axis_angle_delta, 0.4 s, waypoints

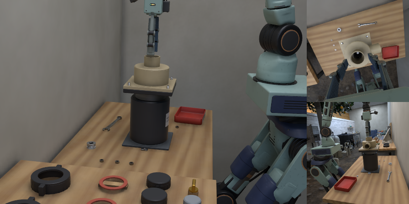R 460 -59 349, 0 0 -100, -17 -99 0, 76. Camera 507 1360 571, -4 -96 -28, -100 3 4

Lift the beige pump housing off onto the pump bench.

position: -0.1 0.1 -3.9; rotation: -0.16 0.97 -0.17 0.1
